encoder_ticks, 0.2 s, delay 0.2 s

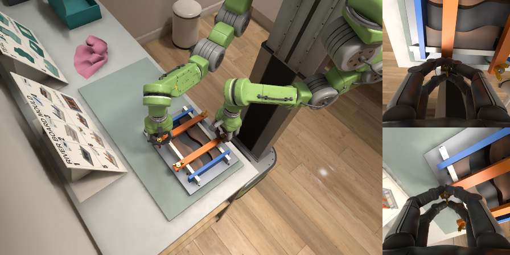R joints -18 7 52 51 124 143 -12, 541 -47 923, 0 0 -100, -90 44 0, 0, tips 18 -9 146, 18 5 146, -18 9 147, -18 -5 146. L joints -25 -57 91 75 127 139 -117, 338 78 922, 0 0 -100, 1 -100 0, 0, tips 19 5 145, 18 -9 146, -18 -4 145, -18 10 146. Torso joints 738. Base. Camera 794 357 1789, -37 -37 -85, -78 62 7
1842,2132,2638,2629,3460,3671,1916,0,18,-9,146,18,5,146,-18,9,147,-18,-5,146,1760,1398,3079,2899,3490,3627,712,0,19,5,145,18,-9,146,-18,-4,145,-18,10,146,738,0,0,2048

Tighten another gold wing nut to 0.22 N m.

1843,2124,2671,2603,3461,3669,1857,2,18,-11,146,18,7,146,-18,11,147,-18,-8,146,1763,1421,3054,2924,3458,3671,752,2,19,8,145,18,-12,147,-18,-7,145,-18,12,147,735,0,0,2048
